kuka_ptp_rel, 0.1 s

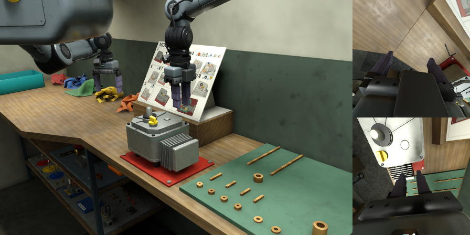R joints 87 39 -109 117 -72 -12 -75, 386 -175 224, 1 0 -100, 88 -48 1, 29. L joints 41 -6 25 58 -79 -111 63, 591 229 193, 0 0 -100, 0 -100 0, 94. Torso joints 659. Base. Camera -513 -499 521, 88 34 -34, 34 -94 -4

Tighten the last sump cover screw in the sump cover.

R: PTP_REL {A1 3.42, A2 -0.21, A3 -1.44, A4 4.40, A5 0.21, A6 1.26, A7 10.63}
R: GRIP(61.9)
L: PTP_REL {A1 0.11, A2 -0.05, A3 0.20, A4 -0.12, A5 -0.31, A6 -0.17, A7 0.22}
